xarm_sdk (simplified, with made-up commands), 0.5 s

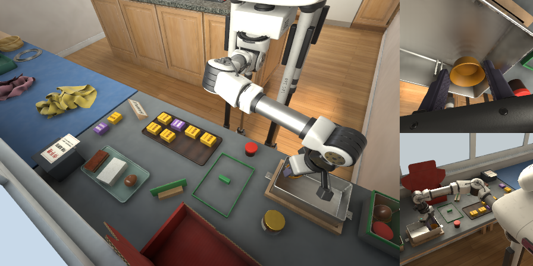R 627 344 911, -21 -20 -96, 67 -74 1, 50. Base. Camera 1029 302 1470, -51 -41 -75, -56 82 -7
arm.set_servo_cartesian([626.9, 344.4, 910.9, 179.5, 16.7, 41.9])
arm.set_gripper_position(388)
base.move(0.0, 0.0, 0.0)

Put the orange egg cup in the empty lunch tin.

arm.set_servo_cartesian([624.0, 341.3, 882.9, 179.5, 16.6, 42.0])
arm.set_gripper_position(365)
